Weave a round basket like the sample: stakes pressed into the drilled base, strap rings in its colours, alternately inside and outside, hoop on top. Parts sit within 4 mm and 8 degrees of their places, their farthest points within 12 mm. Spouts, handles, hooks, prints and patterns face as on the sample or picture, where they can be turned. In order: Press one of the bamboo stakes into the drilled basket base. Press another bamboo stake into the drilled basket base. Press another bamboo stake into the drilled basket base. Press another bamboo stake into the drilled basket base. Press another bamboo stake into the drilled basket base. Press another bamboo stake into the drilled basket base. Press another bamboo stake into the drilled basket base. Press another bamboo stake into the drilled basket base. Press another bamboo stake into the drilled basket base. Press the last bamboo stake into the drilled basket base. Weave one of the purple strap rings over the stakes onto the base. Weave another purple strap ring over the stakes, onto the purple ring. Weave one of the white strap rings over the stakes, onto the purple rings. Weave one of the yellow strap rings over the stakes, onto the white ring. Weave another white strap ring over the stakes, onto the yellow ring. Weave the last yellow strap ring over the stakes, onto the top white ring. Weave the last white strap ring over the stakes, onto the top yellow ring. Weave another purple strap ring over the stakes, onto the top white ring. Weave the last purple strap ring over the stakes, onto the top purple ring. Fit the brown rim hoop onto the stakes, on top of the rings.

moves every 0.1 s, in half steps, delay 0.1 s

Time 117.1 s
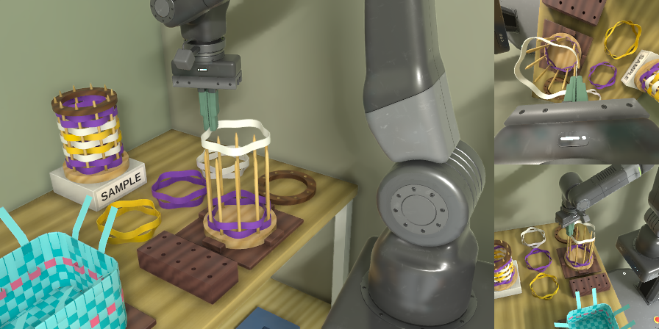C528 R477600481500600500403500523000e532490427

hold
hold
R501500501
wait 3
R500510497
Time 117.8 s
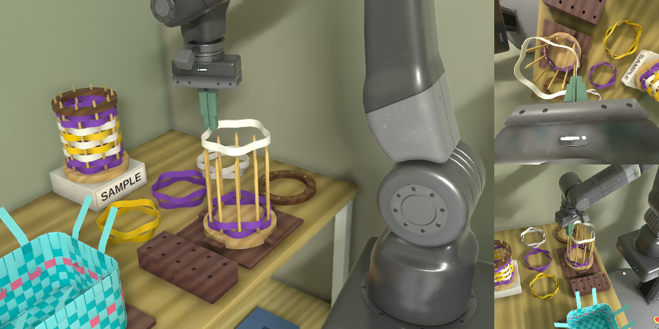C528 R477600481500600500403500523000e532490428

R500520494
R501524496
R501526499
R501538499
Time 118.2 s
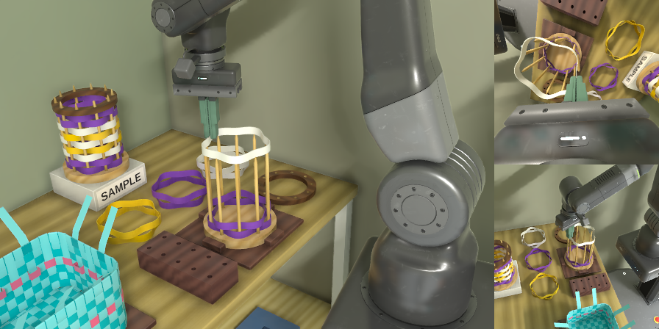C528 R477605481500600500403500523000e530491429

R501552499
R500564500
R500572500
R501564499
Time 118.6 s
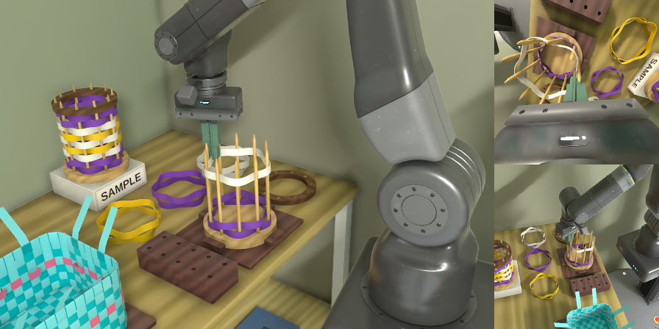C528 R477619481500600500403500523000e521494434

R501548499501500501513
R501526499
hold
hold
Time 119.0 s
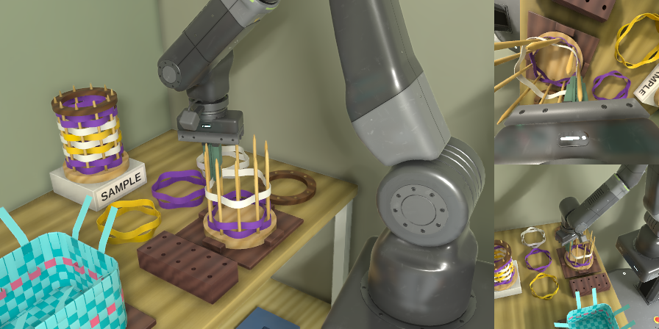C528 R477626481500600500403500523013e517496437

hold
hold
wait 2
R501476499
R501448499
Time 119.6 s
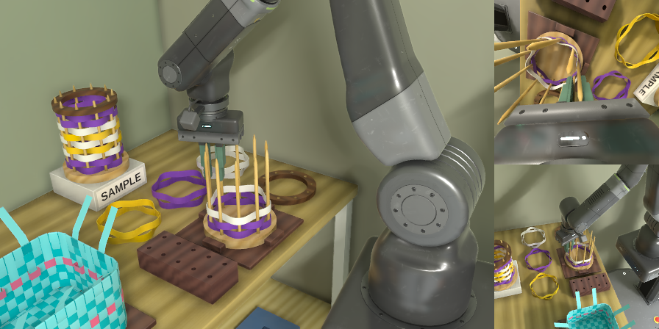C528 R477624481500600500403500523013e518495436

R501418499
R500400500
R499394499500502500500
R493400496499504499500
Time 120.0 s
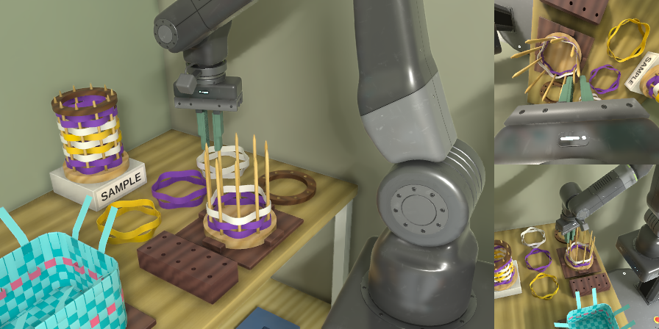C528 R477602480500600501403499524013e530491428

R468428490499512499500
R442464484500522500507
R431512481500530500500
R432552482500536500500
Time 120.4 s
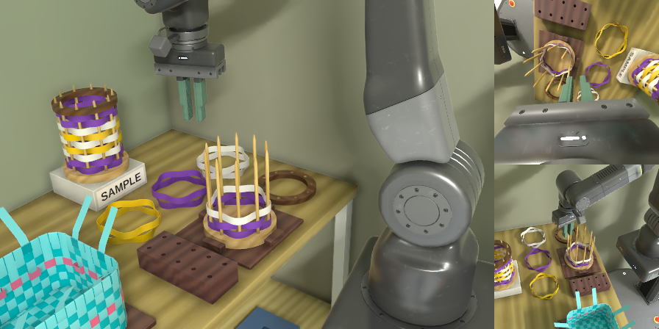C528 R467596478500600500407500537020e529491427

R444582485500538500500
R455596488499538501500
R460602488499538501500
R460602488501538501500
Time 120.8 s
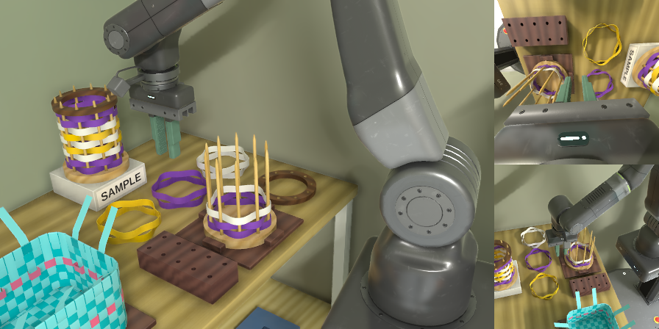C528 R454618475501600500424501565020e512497432

R459600487501536501500
R462594487501534501500
R469576491500528500500
R480552494499520501500
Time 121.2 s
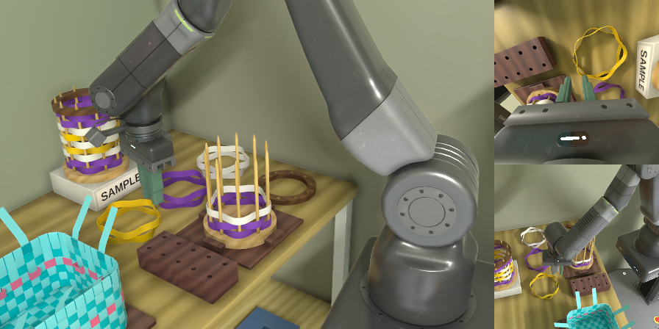C528 R446637473501600500441501581020e496507436

R492524497500510503500
hold
hold
R503498500500500500500
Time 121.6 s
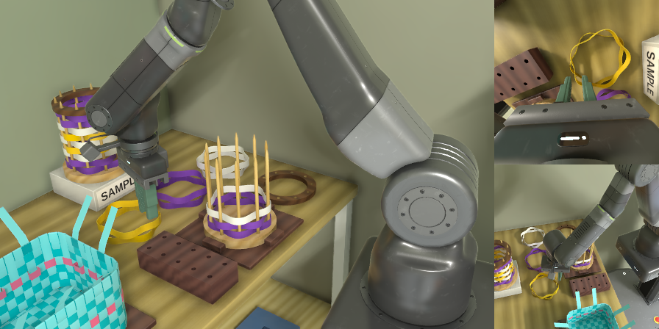C528 R446639473500600500443500582020e493509437

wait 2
R503506503500494500500
R504516504500488500500
R506526503500490500500
R503530500
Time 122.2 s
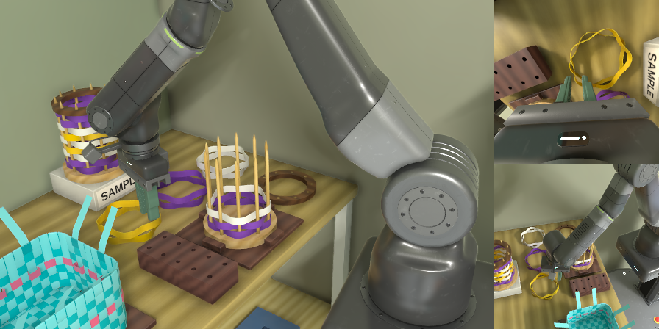C528 R446641473500600500439500579020e492511438

R503520500
hold
hold
R501498499500500500480
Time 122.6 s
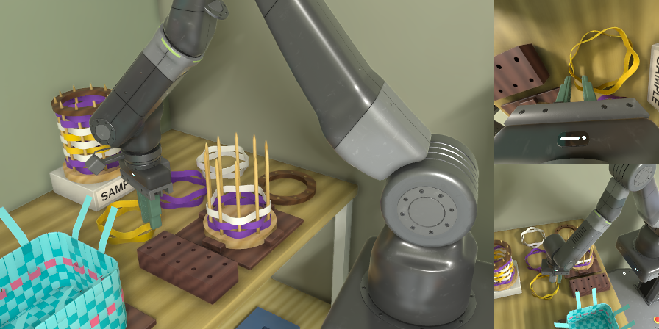C528 R446645473500600500438500579020e490512439

hold
hold
hold
hold
